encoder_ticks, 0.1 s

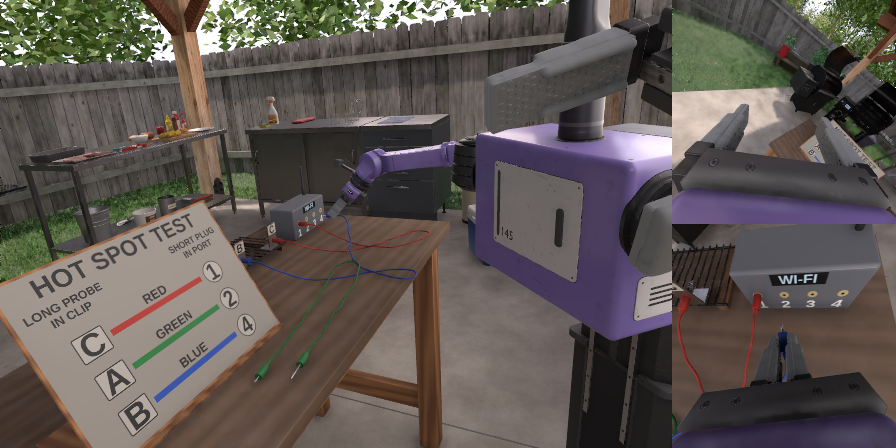R joints 97 134 78 92 82 48 -27, 247 -789 76, 58 -36 -73, -52 -85 0, 12. L joints 155 105 78 124 64 78 16, 448 428 472, 97 -12 -21, -3 -93 37, 94. Torso joints 763. Base. Camera 596 587 515, -24 -92 -32, -96 28 -9
3153,3568,2934,3094,2984,2589,1746,12,3815,3245,2931,3456,2774,2933,2235,94,763,0,0,2048

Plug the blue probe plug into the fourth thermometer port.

3191,3515,2907,2937,2996,2576,1732,0,3814,3244,2931,3456,2774,2933,2236,94,763,0,0,2048
